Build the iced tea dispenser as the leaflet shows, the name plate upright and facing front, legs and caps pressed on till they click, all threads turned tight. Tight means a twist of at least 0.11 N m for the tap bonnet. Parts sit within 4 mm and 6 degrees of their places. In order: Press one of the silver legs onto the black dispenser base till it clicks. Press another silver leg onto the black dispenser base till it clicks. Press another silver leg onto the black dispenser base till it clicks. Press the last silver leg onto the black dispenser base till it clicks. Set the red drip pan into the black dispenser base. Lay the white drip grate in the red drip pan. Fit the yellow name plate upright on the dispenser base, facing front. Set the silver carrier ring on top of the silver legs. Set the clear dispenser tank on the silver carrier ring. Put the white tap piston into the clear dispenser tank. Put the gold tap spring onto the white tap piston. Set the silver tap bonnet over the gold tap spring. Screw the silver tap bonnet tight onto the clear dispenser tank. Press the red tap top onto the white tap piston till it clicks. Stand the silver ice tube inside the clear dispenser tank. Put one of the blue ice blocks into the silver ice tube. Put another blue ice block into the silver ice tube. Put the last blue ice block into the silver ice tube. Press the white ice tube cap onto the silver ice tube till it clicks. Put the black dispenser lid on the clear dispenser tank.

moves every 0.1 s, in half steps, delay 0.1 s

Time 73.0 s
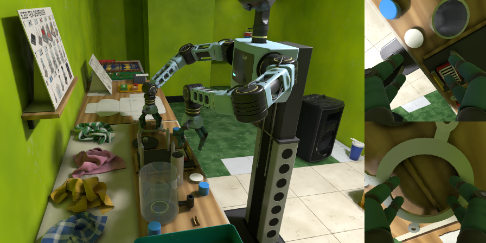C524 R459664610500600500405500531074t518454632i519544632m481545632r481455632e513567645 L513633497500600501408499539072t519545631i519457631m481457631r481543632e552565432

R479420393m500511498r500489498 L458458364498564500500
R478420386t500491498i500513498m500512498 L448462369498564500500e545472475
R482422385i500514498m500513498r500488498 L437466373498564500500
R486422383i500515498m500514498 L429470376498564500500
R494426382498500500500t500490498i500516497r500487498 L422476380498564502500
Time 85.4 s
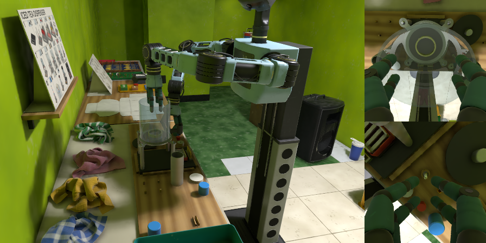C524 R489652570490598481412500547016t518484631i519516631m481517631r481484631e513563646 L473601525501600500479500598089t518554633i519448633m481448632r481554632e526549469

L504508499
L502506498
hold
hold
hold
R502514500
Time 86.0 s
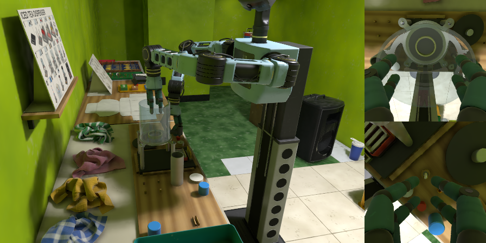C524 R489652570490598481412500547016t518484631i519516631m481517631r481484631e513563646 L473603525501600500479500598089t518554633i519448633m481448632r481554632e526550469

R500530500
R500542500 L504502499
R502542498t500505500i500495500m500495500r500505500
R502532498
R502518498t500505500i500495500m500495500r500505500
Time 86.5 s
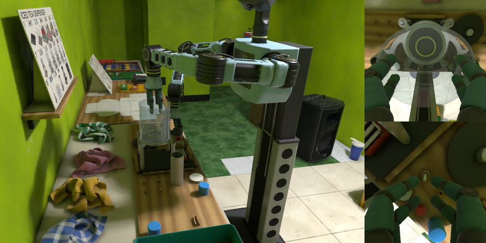C524 R489657570490598481412500547015t518485631i519516631m481516631r481485631e512565644 L473603525501600500479500598089t518554633i519448633m481448632r481554632e526550469

Rt500505500i500495500m500495500r500505500
Rt500505500i500495500m500495500r500505500 Lm500454475
Rt500506500i500495500m500495500r500505500 Lr500544475
Rt500500499i500500499m500495500r500505500
R502496498t500503498i500494497m500497498r500503498
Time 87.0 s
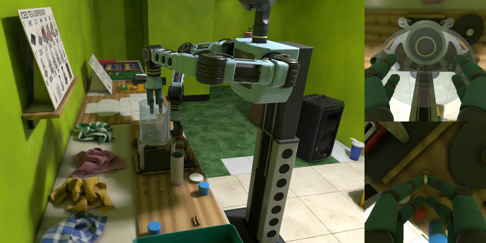C524 R489660570490598481412500547003t518492632i519510632m481508631r481492631e512567643 L473603525501600500479500598089t518554633i519448633m481448632r481554632e526550469

R502492498502500500500t500504498i500492497m500496498r500503498
R502488498r500504498
R502486498
R502488500
Rt500505498
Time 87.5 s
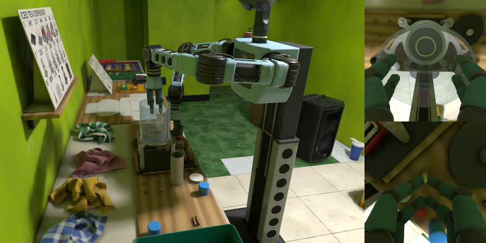C524 R489658570490598482412500547002t518491631i519510632m481507631r481494631e512566643 L473603525501600500479500598089t518554633i519449633m481448632r481554632e526550469

hold
hold
Lr500544475
hold
R502498498 Lt501515494i500477491m500478492r500520492
R502486498 L502500498t500498498i500494497m500494497r500500498
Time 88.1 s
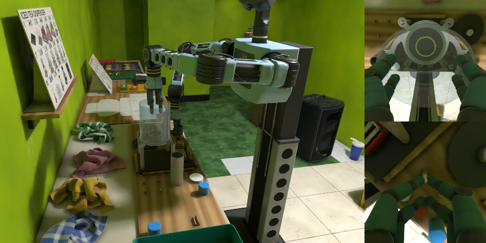C524 R489658570490598482412500547002t518492631i519510632m481507631r481494631e512566644 L473603525501600500479500598089t518554633i519449633m481448632r481554632e526550469

R502470498 Lt500495498i500499498m500499498r500495498
R502446496e504474513 L504498499t500497499i500502499m500502499r500497499
R505424495e505466511 L504494499500500500500t500497500i500504500m500505500r500496500
R510402483e503456510 L504482499t500496501i500506501m500506501r500494501
R514386471 L502466498t500495501i500506501m500506501r500493501
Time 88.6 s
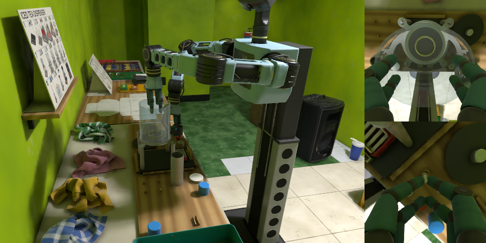C524 R489649569490598482412500547002t518492631i519510632m481507631r481494631e513563645 L473603525501600500479500598081t518548631i519451631m481451631r481549631e526550469

R522380454 L504440497t500496500i500505500m500505500
R528382437 L505420491t500501500i500499500m500499500r500502500
R536390422 L518416466i500498499
R542400408 L534428438
R544408401 L548462407
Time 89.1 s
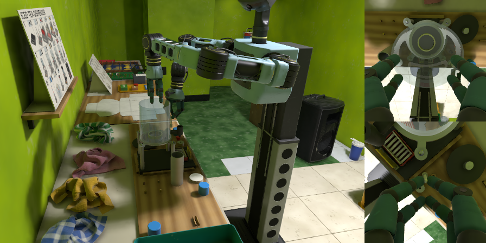C524 R493626559490598482412500547002t518492631i519510632m481507631r481494631e510554643 L475590523501600500479500598076t518546632i519454631m481454632r481546632e526545469

R547416395 L558494390
R545426399e461460409 L561522383
R544440407e468462413 L563538383
R533468429 L563546383
R524494455 L565550385
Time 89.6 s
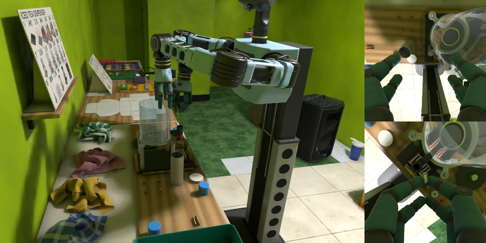C524 R501611539490598482412499547002t518492631i519510632m481507631r481494631e502546626 L485591502500600501479499598077t518547632i519453631m481453632r481547632e536545449

R513506477 L563550385e588524410
L563550385500500500500
R502504500 L563550385
L562550387
L562550387
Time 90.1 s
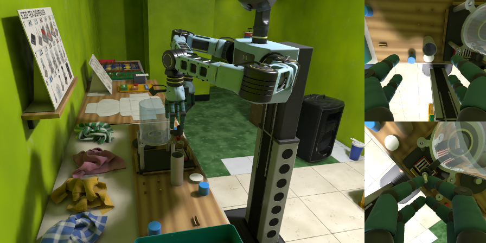C524 R503612535490598482412500547002t518492631i519510632m481507631r481494631e500545620 L497601479500600501479499598077t518547632i519453631m481453632r481547632e553550431

L560552390
L555554398498500500500
L549554413
L536550436
L525542461
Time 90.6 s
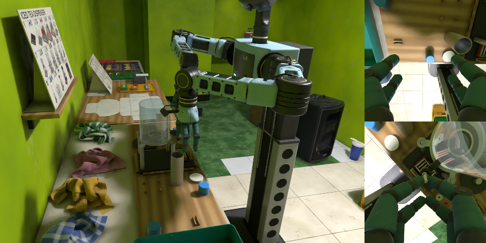C524 R503612535490598482412500547002t518492631i519510632m481507631r481494631e500546620 L507611458500600501479499598077t518547632i519453631m481453632r481547632e573555421

L512528481
hold
hold
L502500502
hold
hold
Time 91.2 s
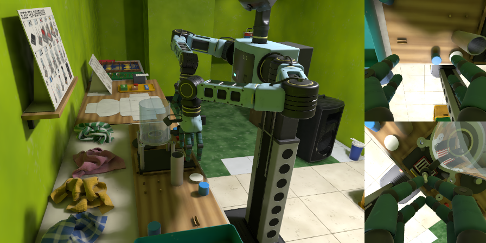C524 R503612535490598482412500547002t518492631i519510632m481507631r481494631e500546620 L509616454500600500479500598077t518547632i519453631m481453632r481547632e578557420

hold
hold
R501500504
R501500506
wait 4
R502500500500500502500t500507497i500488494m500492496r500507496
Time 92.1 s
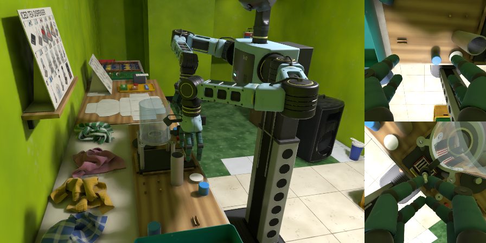C524 R503612536490598482412500547002t518492631i519510632m481507631r481494631e500546621 L509616454500600500479500598077t518547632i519453631m481453632r481547632e578557420

R502504500500500504500t500509496i500485492m500489494r500511494
R502508500501500506500
R502510502m500489495
R502510502
R502510502
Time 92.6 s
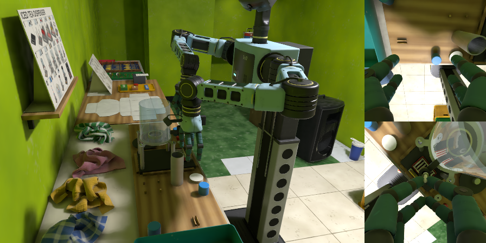C524 R503613535488598483412497547000t518492631i519509631m481506630r481495630e500546620 L509616454500600500479500598077t518547632i519453631m481453632r481547632e578557420

R502510502
R502510502
R502510502
R502510502
R502510502
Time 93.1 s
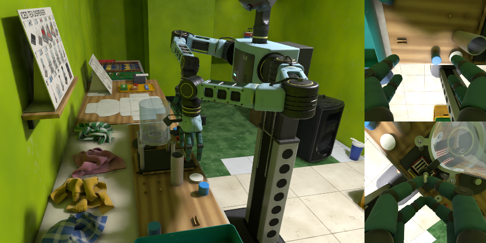C524 R503615535487598483412497547000t518492631i519509631m481506630r481495630e500547619 L509616454500600500479500598077t518547632i519453631m481453632r481547632e578557420

R502510502
R502512502
R502512502
R502514502
R502514502
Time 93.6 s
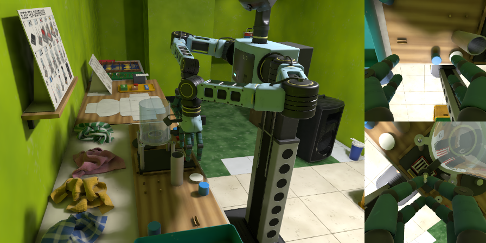C524 R503618535487598483412497547000t518492631i519509631m481506630r481495630e500548619 L509616454500600500479500598077t518547632i519453631m481453632r481547632e578557420

R502514502
R502514502
R502514502
R502514502
R502512502
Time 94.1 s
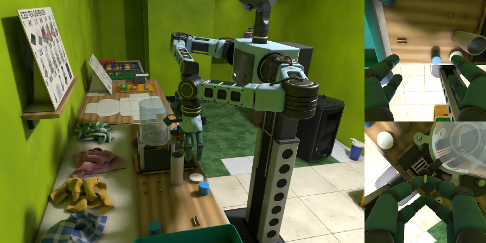C524 R503621535487598483412497547000t518492631i519509631m481506630r481495630e499549619 L509616454500600500479500598077t518547632i519453631m481453632r481547632e578557420

R502512502
R502514502
R502514502
R502512502
hold
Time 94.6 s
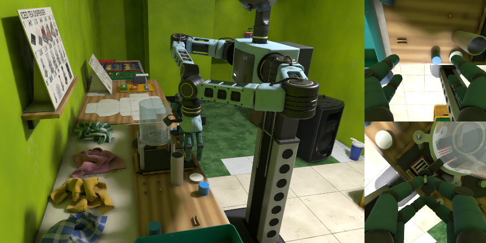C524 R503623535487598483412497547000t518492631i519509631m481506630r481495630e499551618 L509616454500600500479500598077t518547632i519453631m481453632r481547632e578557420

hold
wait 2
R502498502t500505498i500493497m500494497r500505497
R502496502t499500500i500500499m500501500r500501500
Rt500498500i500502500m500502500r500498500
R502494502t500496500i500503500m500504500r500496500
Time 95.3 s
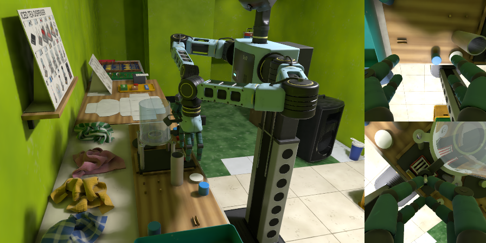C524 R503624535487598483412497547002t518492631i519510631m481507630r481494630e499551618 L509616454500600500479500598077t518547632i519453631m481453632r481547632e578557420

R502482502t501492500i500507500m500507500r500492500
R503466506500498500500t500498500i500502500m500502500r500497500
R507454525500494498500t500493500i500506500m500508501r500492501
R512452550502488496500t500495500r500493501
R520476585504482497500 L502498502
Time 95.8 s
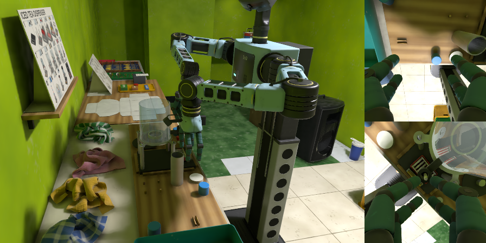C524 R503621536488598483412497547013t518486631i519515631m481512630r481488630e500549620 L509616454500600500479500598077t518547632i519453631m481453632r481547632e578557420

R523508612507478495500m500503500
R517540625507474495500m500502500
R507564624507472495500e558526604
R490582614509472495500
R473594603509472495500
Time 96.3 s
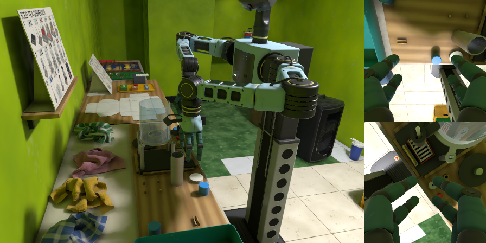C524 R506622556493598484405498533022t519481631i519519631m481519631r481482631e508551639 L509616454500600500479500598077t518547632i519453631m481453632r481547632e578557420

R457600589509474495500
R446604578508476497500
R437608569506482499500
R432608562
R431604556
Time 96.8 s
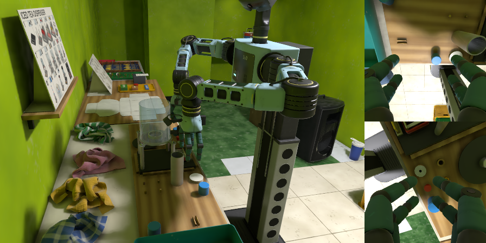C524 R498641573499599488401501516022t519481631i519519631m481519631r481481631e515557649 L509616454500600500479500598077t518547632i519453631m481453632r481547632e578557420

R435594550
R449576538
R462556528
R478534517
R489516509
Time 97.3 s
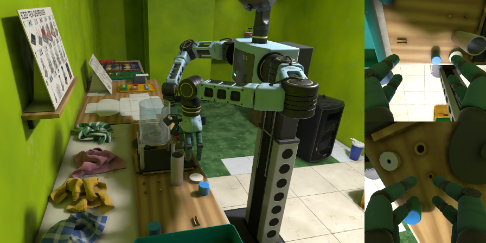C524 R486659583499599489401501514022t519481631i519519631m481519631r481481631e514563647 L509616454500600500479500598077t518547632i519453631m481453632r481547632e578557420

hold
hold
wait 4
R502498498
hold
hold
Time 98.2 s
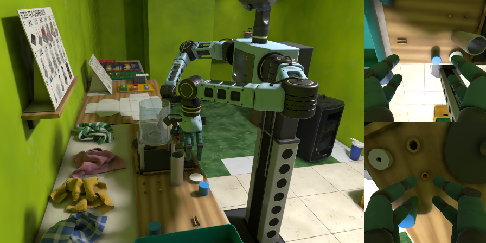C524 R484661584499599489401500514022t519481631i519519631m481519631r481481631e514564647 L509616454500600500479500598077t518547632i519453631m481453632r481547632e578557420

hold
hold
R502514502e491500489
R502530502
R502542502
R502544502502500500500t500506500i500495500m500495500r500505500
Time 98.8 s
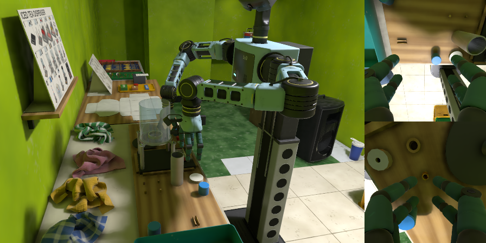C524 R484662583499599489401500514022t519481631i519519631m481519631r481481631e513564646 L509616454500600500479500598077t518547632i519453631m481453632r481547632e578557420

R502532502
R502520502t500506500i500495500m500495500r500505500
Rt500506500i500495500m500494500r500505500
Rt500506500i500495500m500495500r500505500
R502500500t500501500i500499500m500494500r500505500
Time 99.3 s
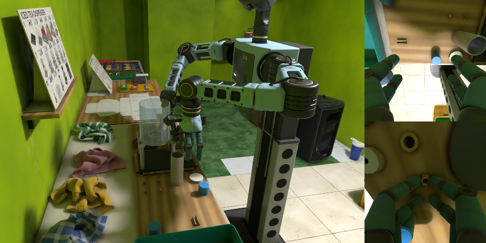C524 R484669584499600490401500514010t519488632i519514631m481513631r481487631e511567643 L509616454500600500479500598077t518547632i519453631m481453632r481547632e578557420

R502498500t500500499m500494500r500505500
R504484499i500500499m500494500r500505500
R511466495500504500500t500504499i500496499m500498499r500502499
R524440485500508500500t500508498i500490497m500494497r500506497
R539418475500512500500t500510496i500485494m500490494r500511494
